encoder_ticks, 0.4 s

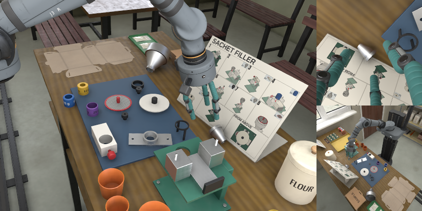R joints 21 -11 56 79 -14 32 -87, 736 -165 158, 30 -10 -95, -91 27 -31, 69. Torso joints 927. Base. Camera 206 -679 710, 45 66 -60, 85 -52 7
2285,1928,2685,2942,1894,2410,1053,69,927,0,0,2048

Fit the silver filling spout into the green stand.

2284,1875,2847,2807,1873,2287,840,69,927,0,0,2048
